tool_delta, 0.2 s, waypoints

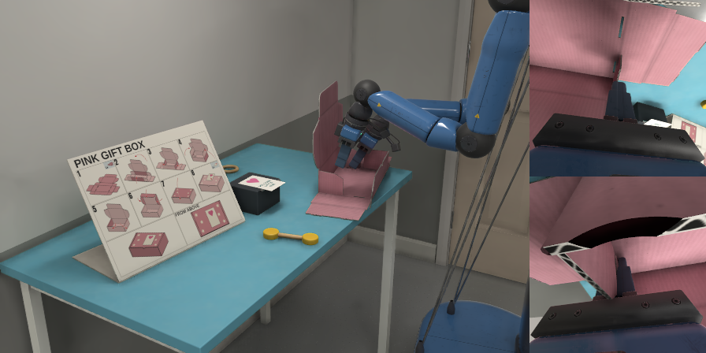R 290 677 1902, -45 88 17, -35 0 -94, 6. L 213 588 1663, -29 95 11, -36 0 -93, 0. Base. Camera 697, -1 35 94, 100 2 0

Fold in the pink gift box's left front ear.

R510499515500500500494 L546506484500507500501 B500500500
